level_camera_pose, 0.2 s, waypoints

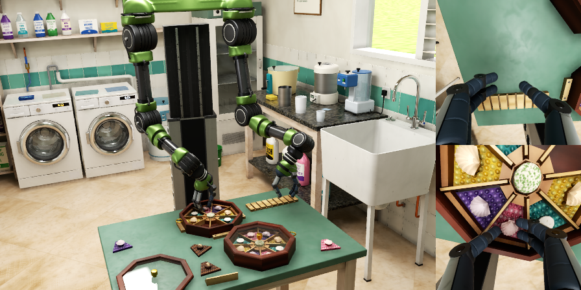R -93 890 1746, 0 100 1, -74 1 -67, 26, tips 0 -22 145, 12 21 146, -12 22 146. L 257 823 1703, -1 100 0, -98 -1 -20, 36, tips 0 27 146, 12 -26 147, -12 -26 146. Base. Camera 1747, -1 33 94, 100 4 0
R477723686500600501426501433026t500500500i500500500m500500500 L564706676499600500402499480036t500500500i500500500m500500500 B500500500

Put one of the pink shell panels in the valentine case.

R476717684501600499430500429036t500495500i500509501m500506501 Lt500499500m500499500
